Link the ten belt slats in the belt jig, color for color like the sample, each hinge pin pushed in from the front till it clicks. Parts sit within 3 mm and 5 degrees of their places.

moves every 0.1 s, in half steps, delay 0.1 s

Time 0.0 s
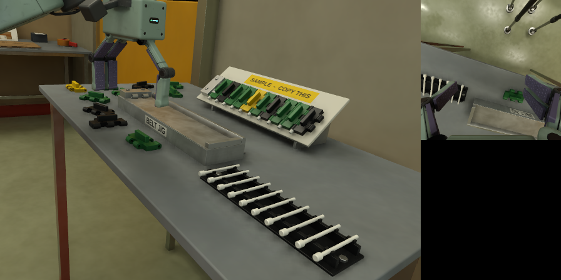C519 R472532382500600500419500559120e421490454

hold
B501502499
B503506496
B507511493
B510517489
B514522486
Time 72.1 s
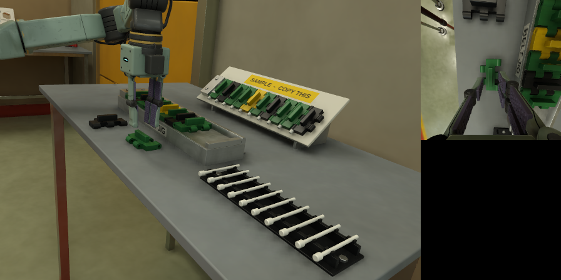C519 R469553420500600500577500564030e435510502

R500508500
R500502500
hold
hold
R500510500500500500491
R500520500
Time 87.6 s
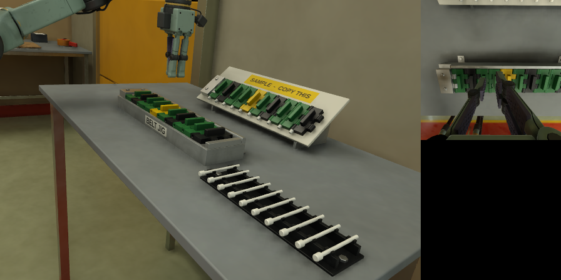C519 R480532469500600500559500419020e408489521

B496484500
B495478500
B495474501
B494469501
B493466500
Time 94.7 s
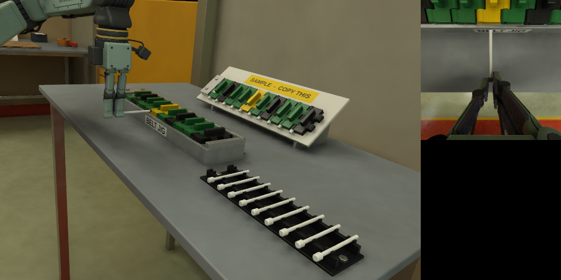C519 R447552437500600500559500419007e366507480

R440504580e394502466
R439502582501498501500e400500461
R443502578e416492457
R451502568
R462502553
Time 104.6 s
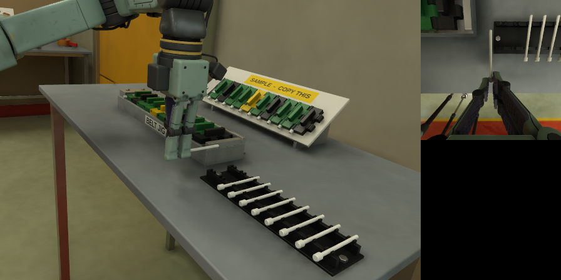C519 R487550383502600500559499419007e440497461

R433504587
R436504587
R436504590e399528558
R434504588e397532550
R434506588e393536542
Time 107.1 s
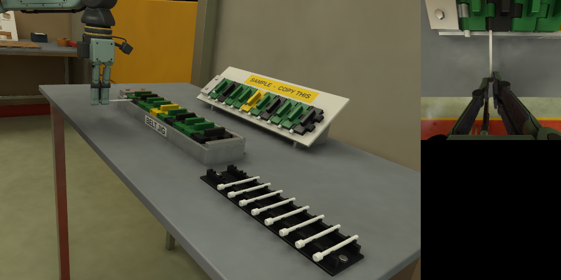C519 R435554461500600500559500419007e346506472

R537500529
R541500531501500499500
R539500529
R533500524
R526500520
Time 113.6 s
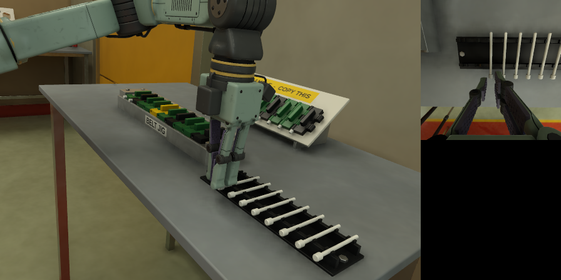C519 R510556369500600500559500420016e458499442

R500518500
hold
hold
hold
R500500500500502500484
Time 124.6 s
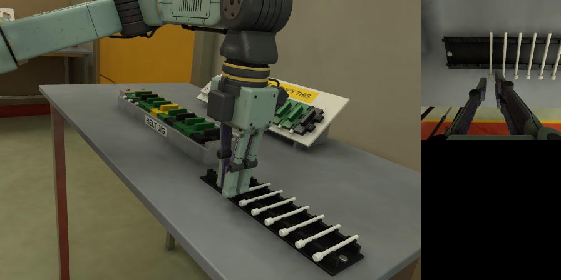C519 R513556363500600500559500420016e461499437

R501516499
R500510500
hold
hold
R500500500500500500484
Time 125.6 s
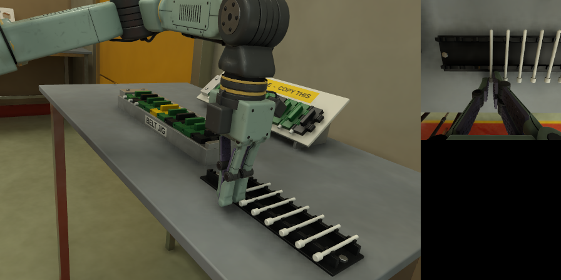C519 R514559363500600500559500419008e461500437

R500496500
R499484499
R490470498
R464464502
R439466509
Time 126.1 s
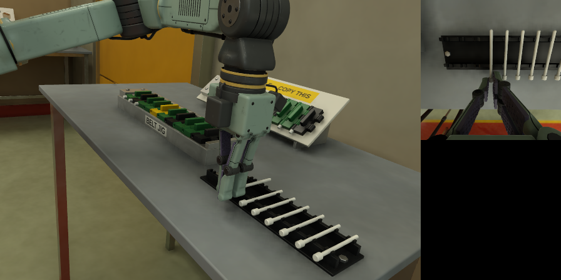C519 R513556363500600500559500419007e461499437

R426478531
R422488554
R427498571e439504576
R433502579
R436504584
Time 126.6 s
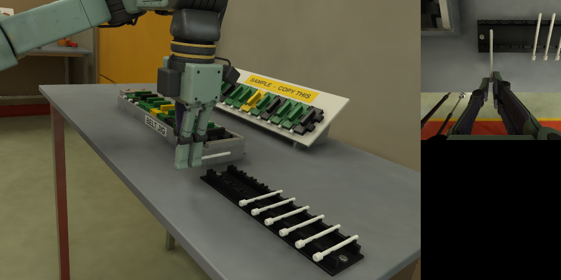C519 R492551376501600500559499419007e444495456

R436504587
R439504584
R439506584
R437506586e405528559
R439504584
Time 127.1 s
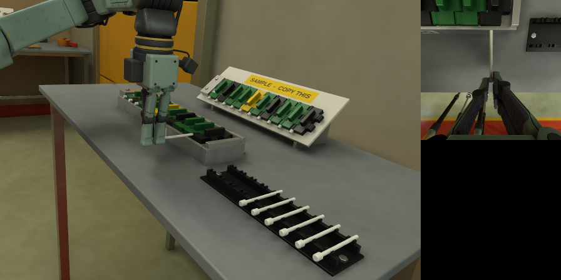C519 R475552399501600500559499419007e419499474

R437504586
R436504587500498503500
R437504586
R439504584e382520515
R437504586e372506502
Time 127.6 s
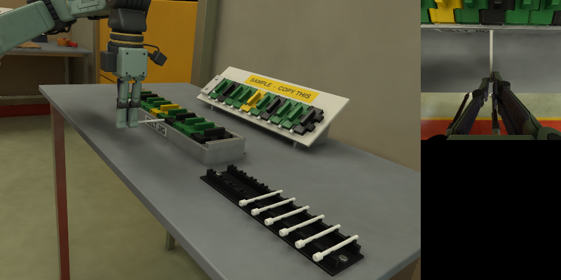C519 R460553420501600500559499420007e395506482

R439504582e380512495
R451502568e400496485
R462502556e420486480
R474502540e450496486
R487502525
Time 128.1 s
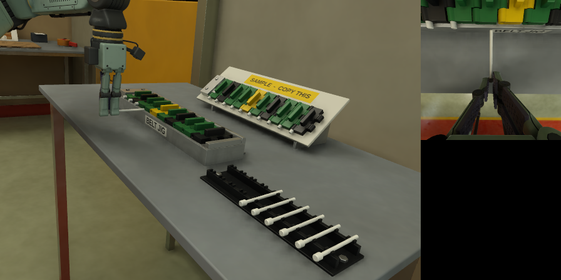C519 R444553441500600500560500420007e363507479

R496502514
hold
hold
hold
R503500503
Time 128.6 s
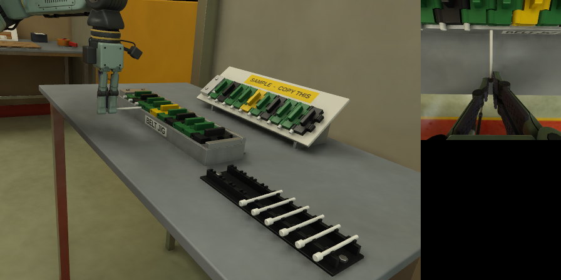C519 R443554443500600500560500420007e361508479

R508500506
R514500509
R520500514
R529500520
R537500529
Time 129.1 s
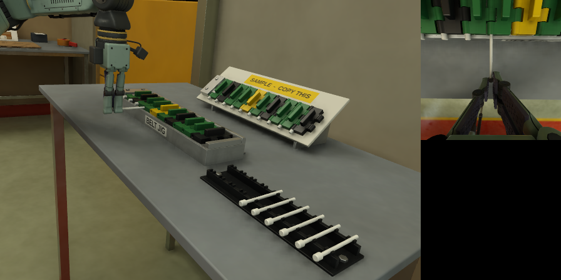C519 R447554446500600500560500420007e364507479

R541500531
R539500529
R534498526
R527500521
R516500512
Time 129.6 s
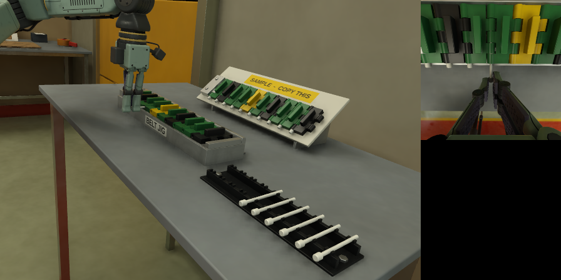C519 R457554453499600499559500419007e372507481

hold
hold
hold
R500500500500500500500
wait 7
R500500500500500500510
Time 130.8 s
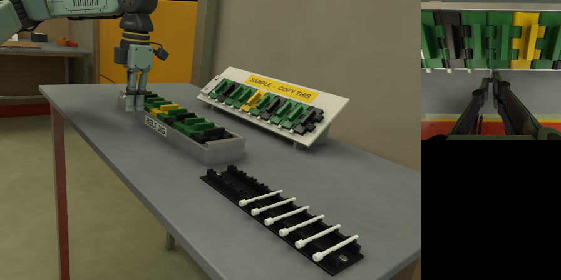C519 R457554454499600499559500419007e373507481

R500500500500500500508
hold
hold
R497500497
R486500491501498499500
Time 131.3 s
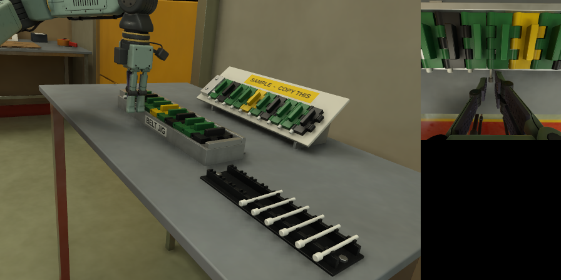C519 R457554454499600499559500419016e373507481

R477498483
R475498484
R479500489
R480502502
R485500513
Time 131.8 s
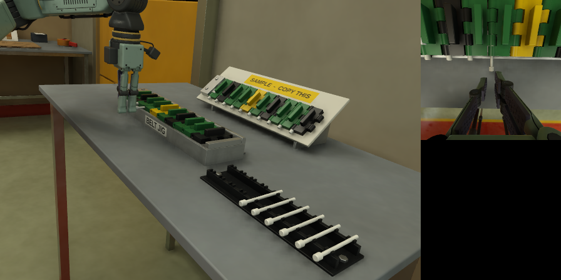C519 R452554450500600500560500420016e367507480

R498500515
R512500513
R520500514
R523500517
R526500520
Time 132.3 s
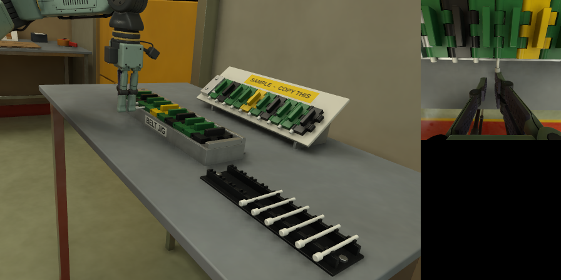C519 R453554454499600500560500420016e369507480

R523500517
hold
R507500505
hold
hold
R496498496
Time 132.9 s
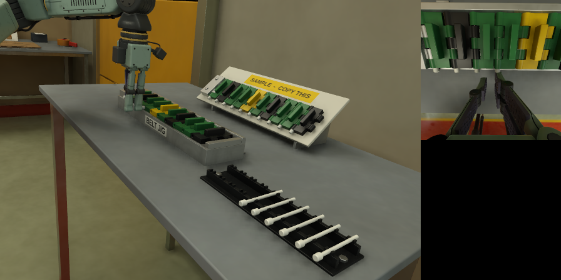C519 R455554456499600499559500420015e371507481

R487496482
R494496460
R512496441
R534498430
R551498419
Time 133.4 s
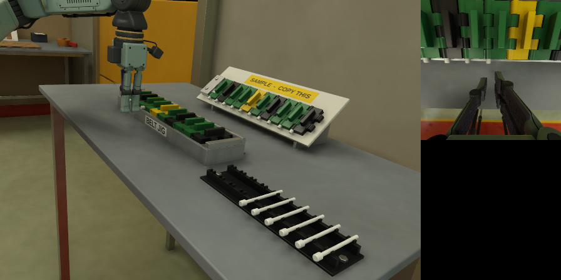C519 R456553446500600500560500420016e376503481

R558498415e594476499
R558498415e598480493
R558498415499500499500
R558498415
R557498417e598486474
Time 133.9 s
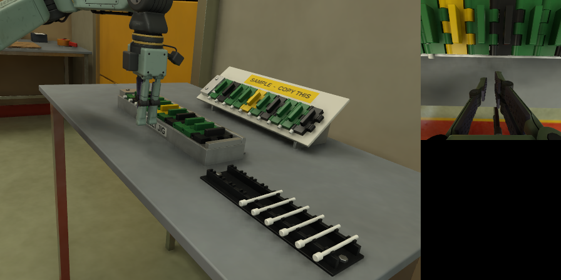C519 R472552423499600500560501420016e403496477

R560496417e609514475
R558498418e604518469
R557500417e596502457
R557498417
R557498417
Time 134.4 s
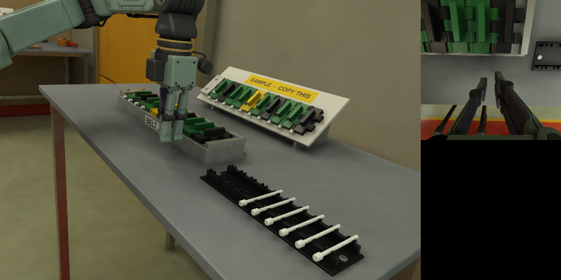C519 R488552400499600500560501420016e432496466

R560498417
R558498418
R558498415
R560498417
R560498417
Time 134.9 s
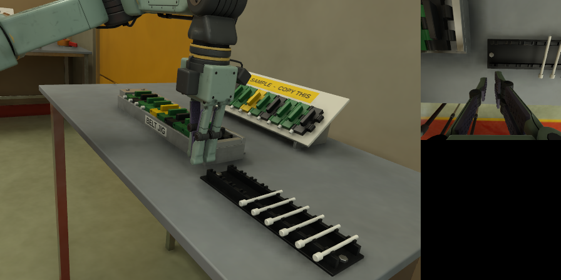C519 R504551377499600500560501420016e452495446

R554498422
R546502432500502497500
R540510446
R524518470499500499500
R509520489
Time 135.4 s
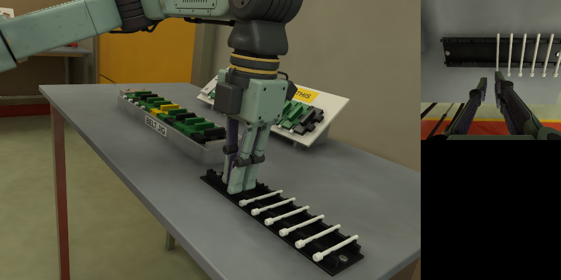C519 R517552358499600501559501419016e464496430

hold
R500502500
hold
hold
R500510500
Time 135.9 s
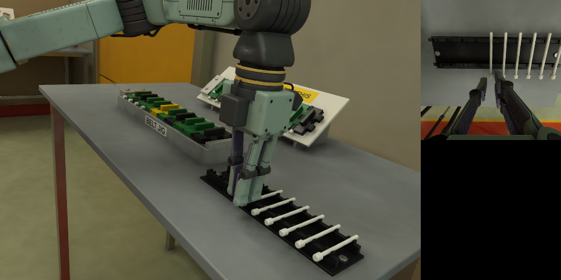C519 R518555358500600500559500420016e464497430

R500520500500502500500e504516504
R501522501
R500518500
R500510500
hold
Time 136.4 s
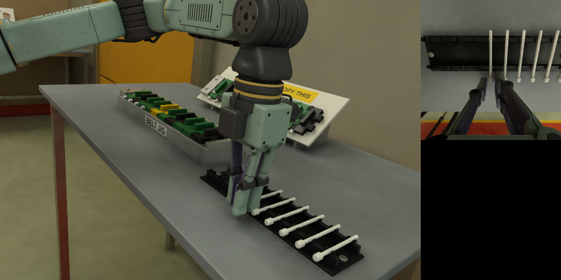C519 R518559358500600500559500419016e465500431

hold
R500500500500500500484
hold
hold
hold
hold
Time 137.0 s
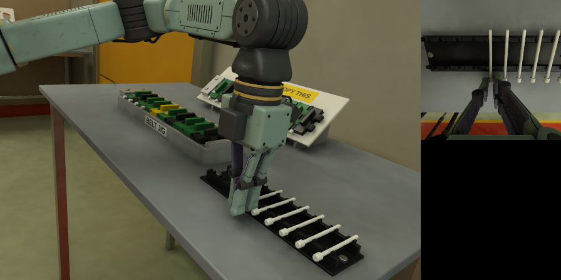C519 R518559358500600500559500419008e465500431

hold
R500498500
R497484500
R490470498
R466466501
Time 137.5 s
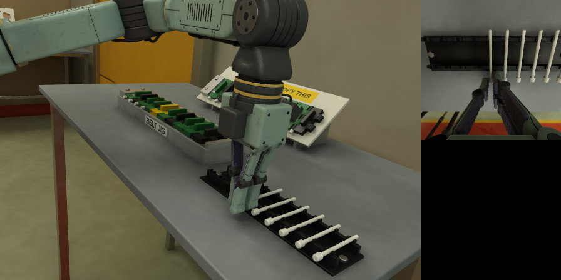C519 R518558358500600500559500419007e464499431

R441468510
R428476530e471506555
R424486550e466520570
R427498568e452514578
R435502577e442508579
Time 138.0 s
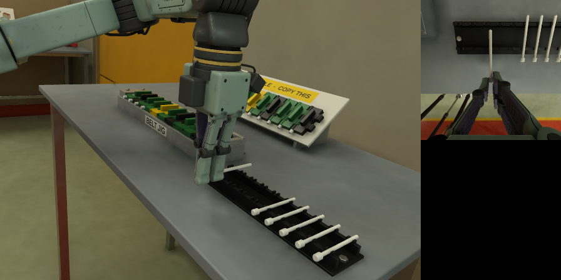C519 R500550365501600500559499419007e454498446

R437504583
R440504583
R437506586
R439506584
R439504584e407506562
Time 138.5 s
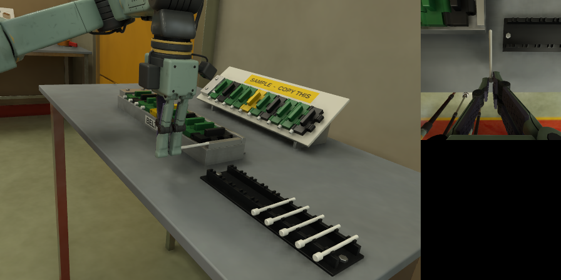C519 R485551385501600500559499419007e438499463

R439504584e401504554
R439504582e400514550
R439504584e397526547
R439504584e394532541
R439504584501498501500
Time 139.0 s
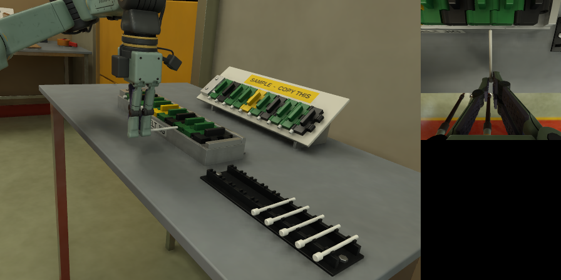C519 R468552408501600500559499419007e411503478

R439504582e384518521
R442504579e385510509
R449504569e393492497
R463502552e417486491
R477502537e448496493
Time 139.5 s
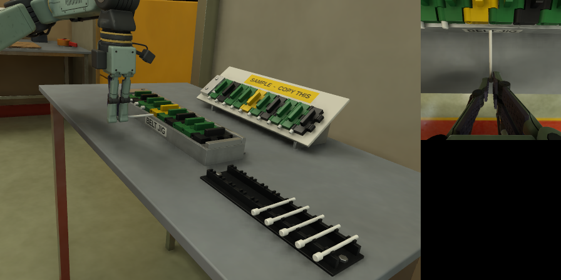C519 R451554431501600500560500420007e376507482

R487502525
R495500515
hold
hold
hold
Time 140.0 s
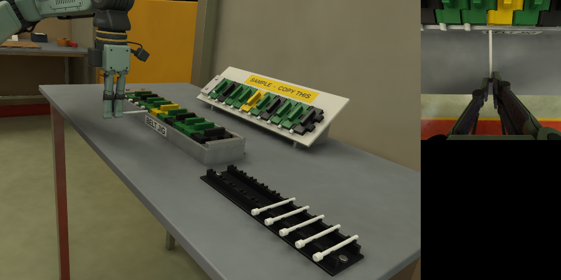C519 R449554436500600500559500420007e372508481

R504502502500502500500
R510502505
R514500509500502500500
R518500514
R527500521
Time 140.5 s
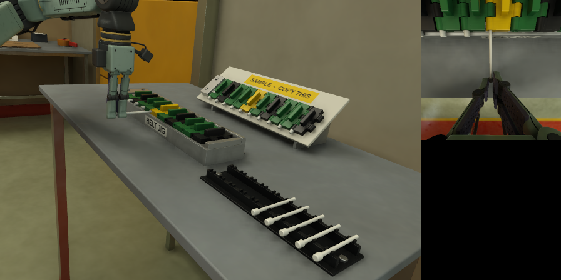C519 R452554438500600500558500419007e374508481

R538500528
R544500531
R541500531
R534498526
R526500520
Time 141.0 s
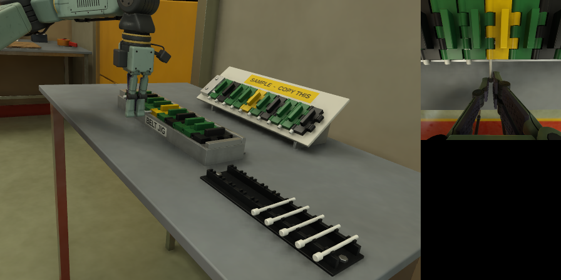C519 R461554445499600499558500419007e381508482

R515500511
hold
hold
hold
R500500500500500500500
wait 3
R500500500500500500510
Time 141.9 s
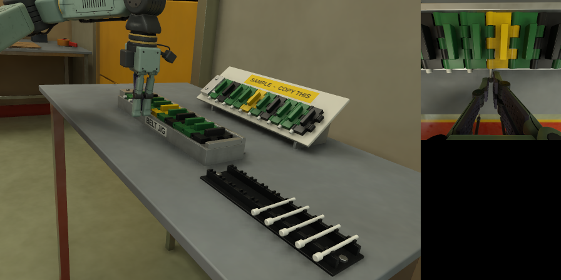C519 R463554446499600500558500419007e382508482

R500500500500500500508
hold
hold
hold
R491500492
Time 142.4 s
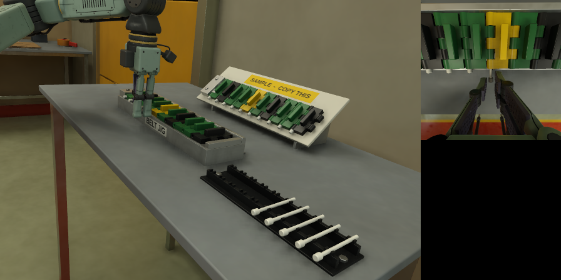C519 R463554446499600500558500419016e382508482

R480500486501500499500
R474498483
R477498486
R480500499
R484500512
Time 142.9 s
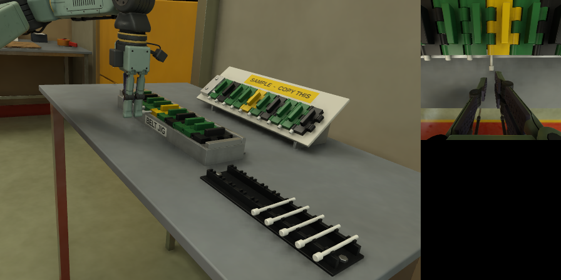C519 R457554443500600501558501419016e377508482

R495500515
R508500512
R518502514
R523500517
R526500520
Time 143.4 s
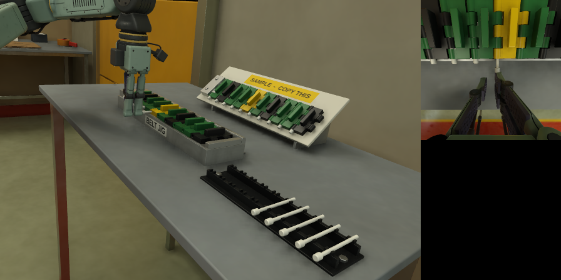C519 R459554446499600500558500418016e378508482

R526500520
R518500514
hold
hold
R495498494
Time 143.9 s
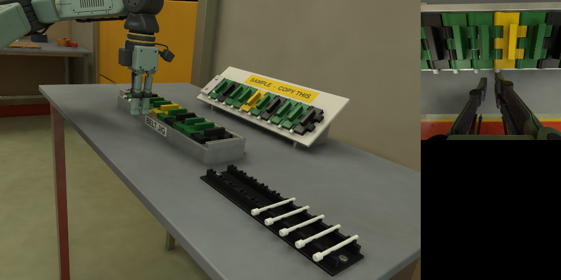C519 R461554448499600500558500418015e380508482

R487496479
R497496455
R518496436
R543498422
R557498414e600478491
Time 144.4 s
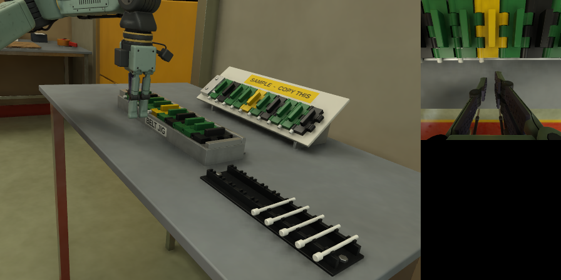C519 R464553435500600501558501419016e388504481

R562498410
R560498411499498499500
R562498410
R563498411
R563498411
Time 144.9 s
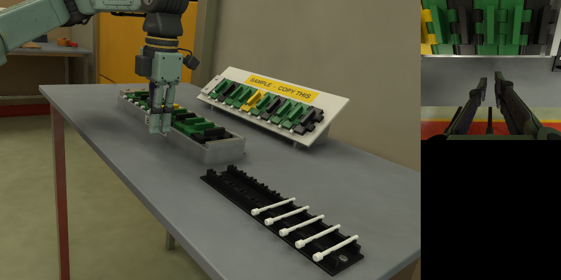C519 R480552413500600501559501419016e411498476

R563496409e599490449
R562498410e594500446
R561498413e595522444
R563498411e593526438
R561498413e580510431
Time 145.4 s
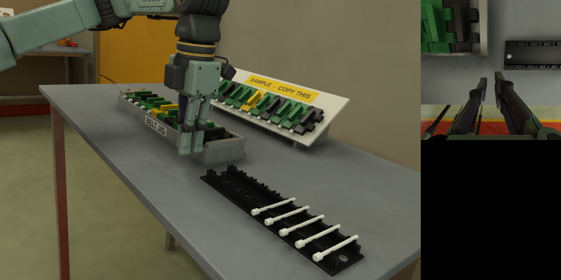C519 R498552386499600500559501419016e444498457

R562498410
R561498413
R563498411
R560500414499498499500
R552502424
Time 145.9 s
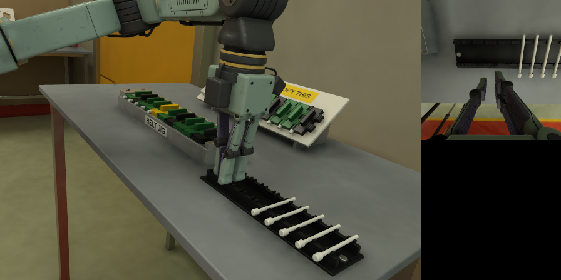C519 R515551361499600500559501419016e462498433

R543508440
R527516465
R514520485
R504514499
hold
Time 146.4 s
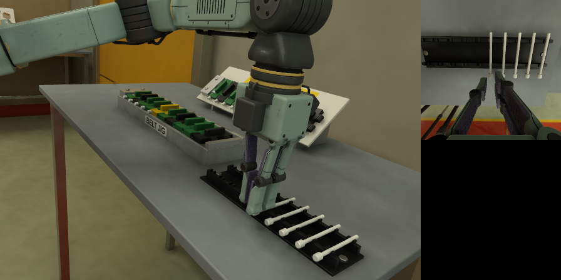C519 R522555352500600500560500420016e468501424

hold
hold
R500510500
R500520500500502500500
R500522500
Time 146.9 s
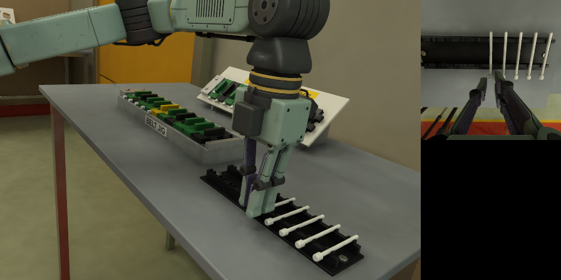C519 R522557352500600500559500419016e468502424

R500516500
R500508500
hold
hold
R499500501500500500484
hold
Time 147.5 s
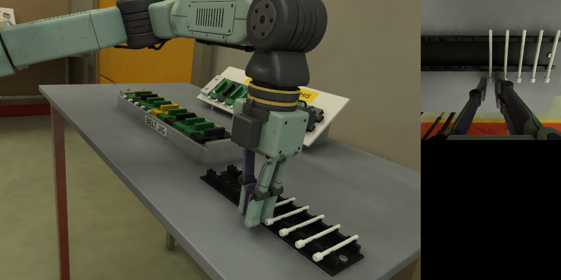C519 R522559352500600500559500419016e468503425

R500500500
hold
hold
hold
R499490499
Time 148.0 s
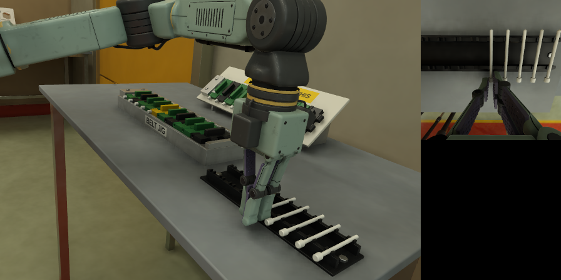C519 R522559352500600500559500419007e468503425

R496474498
R476464500
R446464506
R426474526
R419486551e461488570
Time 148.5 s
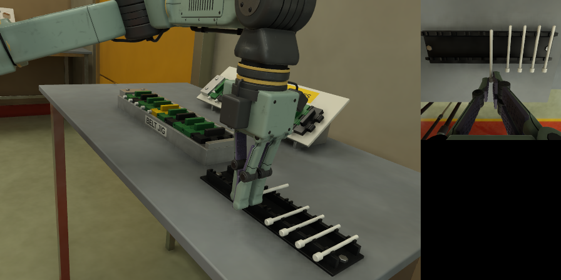C519 R516553353500600500559500419007e465498428

R423496569e452498584
R430502581e443500586
R434504588e436502584
R434504591e429506583
R434504591e423508579
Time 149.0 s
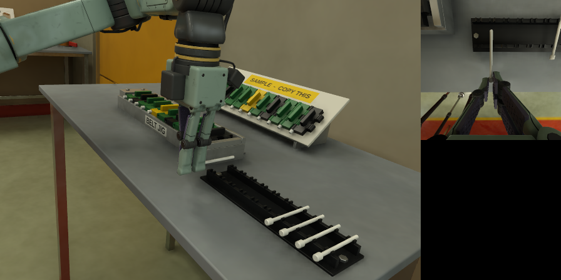C519 R494551374501600500559499419007e446497455

R434506588e419512575
R436506587e414514569
R436506587e407518564
R436504590e400524560
R436504590e397528552
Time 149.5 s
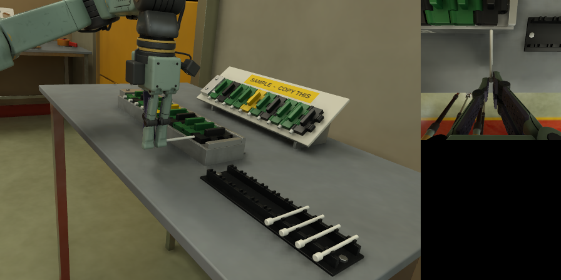C519 R476552398501600500559499419007e421501474

R436504590e393532545
R436504587
R440504580501498501500e387514524
R449504569e393492510
R465502553e419490503
